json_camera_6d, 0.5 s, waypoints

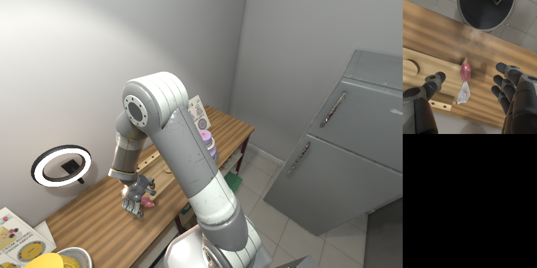R -286 323 795, 1 69 73, -40 67 -63, 109, tips 0 -67 176, 30 65 178, 0 65 178, -30 65 178. Base. Camera 962, 0 -71 -70
{"arm": {"position": [-0.286, 0.323, 0.795], "rotation": [0.917, 0.281, -0.283, -0.398, 0.670, -0.626], "gripper": 0.109, "thumb": [0.000, -0.067, 0.176], "index": [0.030, 0.065, 0.178], "middle": [0.000, 0.065, 0.178], "ring": [-0.030, 0.065, 0.178]}, "base": [0.000, 0.000, 0.000]}

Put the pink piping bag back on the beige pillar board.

{"done": true}
